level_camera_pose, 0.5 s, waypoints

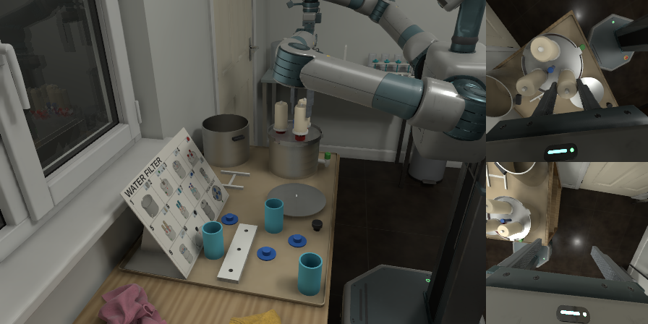R 268 386 1659, 0 100 0, 25 0 97, 128. L 199 523 1323, 0 100 0, 79 0 -61, 49. Base. Camera 790, -1 48 88, 100 3 0
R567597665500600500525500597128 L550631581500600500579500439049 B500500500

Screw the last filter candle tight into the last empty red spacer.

L550633581500600500541500409039
